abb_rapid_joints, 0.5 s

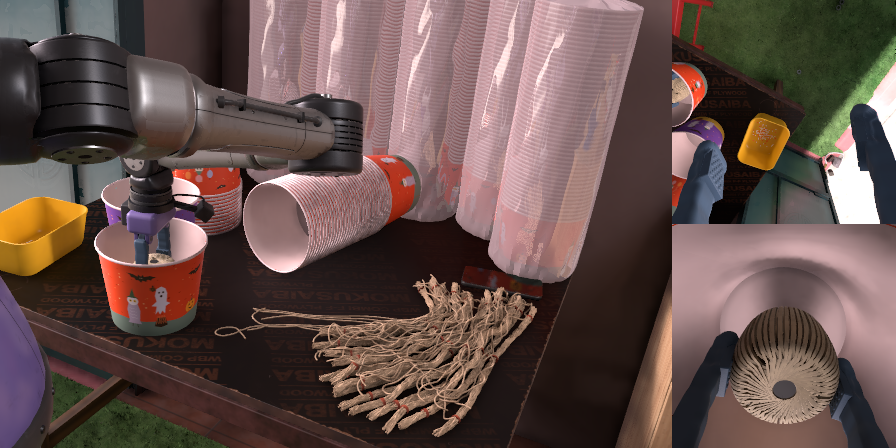R joints 55 63 -79 104 70 -74 -18, 426 -355 77, 0 0 -100, -87 50 0, 70. L joints 114 6 -88 80 -67 98 -104, 444 -29 447, 0 0 -100, 0 100 0, 100. Torso joints 154. Camera -610 -257 659, 84 -33 -42, -33 -94 8
T_ROB_R: MoveAbsJ [54.9,63.5,-78.8,104.4,69.8,-74.5,-18.0], vmax, fine, tool0;
T_ROB_R: g_MoveTo 70.5;
T_ROB_L: MoveAbsJ [113.8,5.9,-88.3,80.4,-67.2,97.7,-103.5], vmax, fine, tool0;
T_ROB_L: g_MoveTo 100.0;
Set_torso [154.5];

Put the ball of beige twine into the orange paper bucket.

T_ROB_R: MoveAbsJ [54.8,62.6,-81.4,102.6,68.8,-71.6,-17.8], vmax, fine, tool0;
T_ROB_R: g_MoveTo 60.0;
